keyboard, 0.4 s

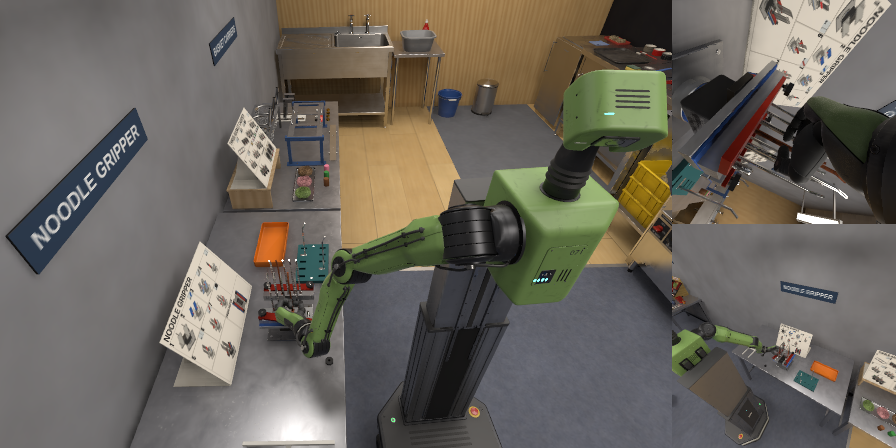R -171 1009 788, 6 13 99, -100 0 6, 2, tips 18 34 106, 18 60 108, 7 43 74, -10 40 66. Base. Camera 1973, -1 65 76, 100 2 0

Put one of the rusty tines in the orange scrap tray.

> d1 f1 w6
